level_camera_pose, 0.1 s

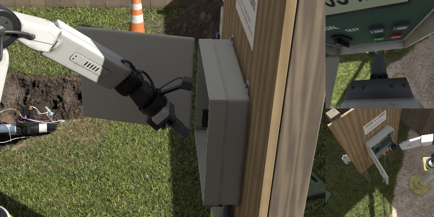R 58 693 1081, 70 72 0, 1 0 -100, 0. Camera 1822, 0 50 86, 100 -1 0
R515673520570572500501500400000

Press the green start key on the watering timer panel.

R515674520570572500501499400000
